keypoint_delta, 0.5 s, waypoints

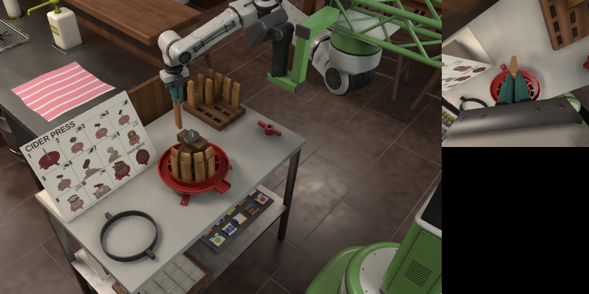R -165 931 1246, 0 100 0, 86 0 51, 8. Base. Camera 1172, 0 69 72, 100 0 0

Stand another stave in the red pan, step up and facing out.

R476510333504500508494500493 B500500500
